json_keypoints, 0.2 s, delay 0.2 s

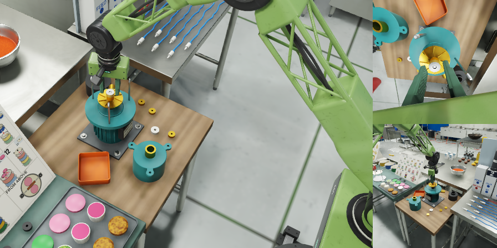R 920 2 216, 0 0 -100, 92 39 0, 36. Base. Camera 417 723 1190, 19 -59 -78, -88 -45 12
{"arm": {"points": [920.5, 2.1, 335.5, 894.6, -8.8, 215.6, 946.3, 13.0, 215.5]}, "base": [0.0, 0.0, 0.000]}

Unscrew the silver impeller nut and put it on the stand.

{"arm": {"points": [920.2, 1.5, 325.7, 894.4, -9.5, 205.7, 946.0, 12.4, 205.7]}, "base": [0.0, -0.1, 0.000]}
